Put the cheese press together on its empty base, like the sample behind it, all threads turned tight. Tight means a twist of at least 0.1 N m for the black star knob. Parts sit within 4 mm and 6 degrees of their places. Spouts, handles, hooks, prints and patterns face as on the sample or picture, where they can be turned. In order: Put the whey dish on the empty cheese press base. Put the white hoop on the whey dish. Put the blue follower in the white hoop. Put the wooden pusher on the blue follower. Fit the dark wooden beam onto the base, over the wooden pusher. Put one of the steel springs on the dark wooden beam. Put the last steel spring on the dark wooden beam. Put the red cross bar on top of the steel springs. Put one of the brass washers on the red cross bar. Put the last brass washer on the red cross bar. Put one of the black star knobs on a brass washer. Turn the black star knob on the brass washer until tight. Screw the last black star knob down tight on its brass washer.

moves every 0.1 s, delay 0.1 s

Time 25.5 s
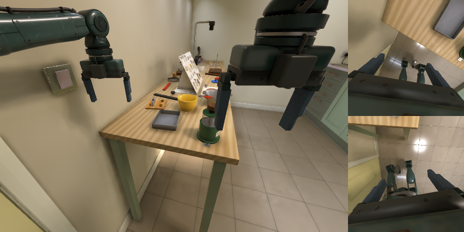C530 R535536301500600500600500501110e603495271 L447548357500600501600500501110e413506291 E500530

hold
R500498500 L500498500
R500494500e500494500 L500494500e500494500
R500488500e500487500 L500488500e500487500
R500483500e500482500 L500483500e500482500
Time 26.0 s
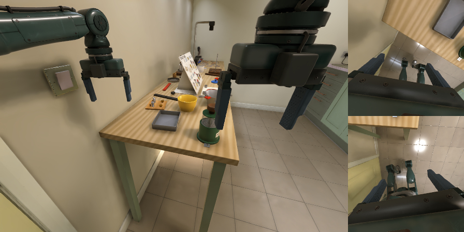C531 R535536301500600500600500501110e603495270 L447547357500600501600500501110e413506290 E500530

R500479500e500480500 L500479500e500480500
R500474500e499478500 L500474500e501478500
R500475500e499478500 L500474500e501478500
R500478500e500479500 L500478500e501479500
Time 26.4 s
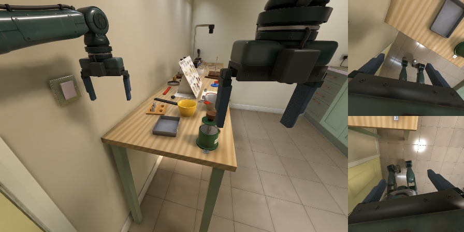C530 R535534301500600500600500501110e603495270 L447546357500600501600500501110e413506291 E500530

R500480500e500480500 L500481500e500480500
R500482500e500480500 L500482500e500480500
R500481500e500480500 L500480500e500480500
R500480500e500480500 L500479500e500480500
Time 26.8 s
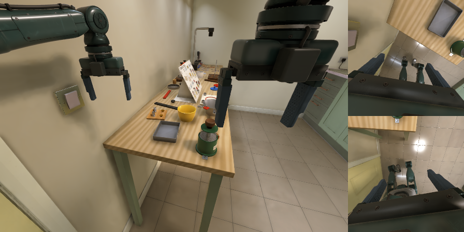C530 R535535301500600500600500501110e603495270 L447546357500600501600500501110e413505291 E500530

R500479500e500480500 L500479500e500480500
R500481500e500480500 L500482500e499480500
R500480500e500480500 L500481500e500480500
R500480500e500480500 L500480500e500480500
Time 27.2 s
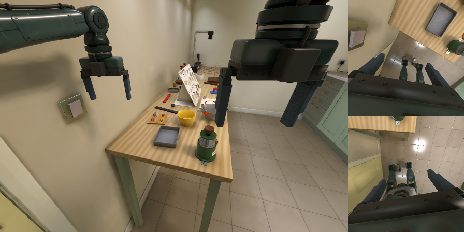C530 R535534301500600500600500501110e603495270 L447546357500600501600500501110e413506290 E500530

R500480500e500480500 L500480500e500480500
R500481500e500480500 L500481500e500480500
R500481500e500480500 L500481500e500480500
R500481500e500480500 L500481500e499480500
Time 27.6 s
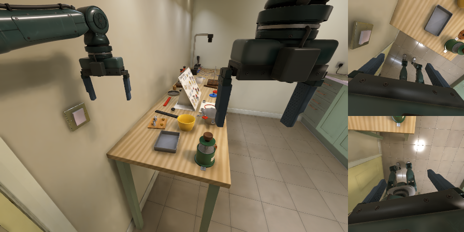C531 R535535301500600500600500501110e603495270 L447546357500600501600500501110e413505290 E500530

R500484500e501481501 L500484500e498481500
R500490500e502486501 L500489500e498486500
R500496500 Le499493500
hold
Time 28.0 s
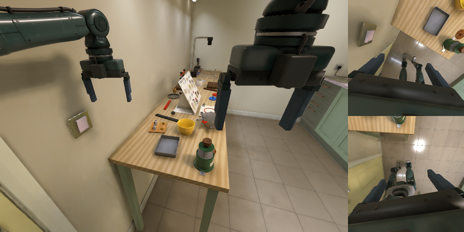C530 R535537301500600500600500501110e603495271 L447548357500600501600500501110e413506291 E500530

hold
hold
hold
E499500
E484504
